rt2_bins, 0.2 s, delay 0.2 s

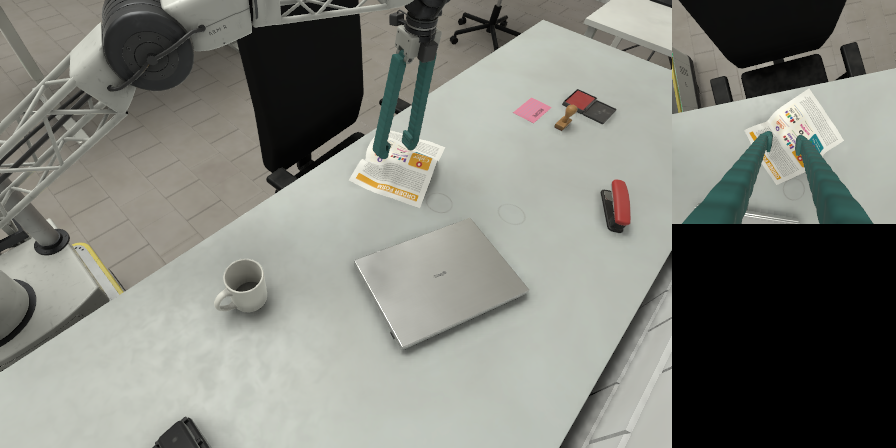R 500 1005 842, 0 0 -100, 32 95 0, 60. Camera 943 306 1535, -41 45 -79, 70 71 4

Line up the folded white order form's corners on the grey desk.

0 130 133 126 128 128 157 174
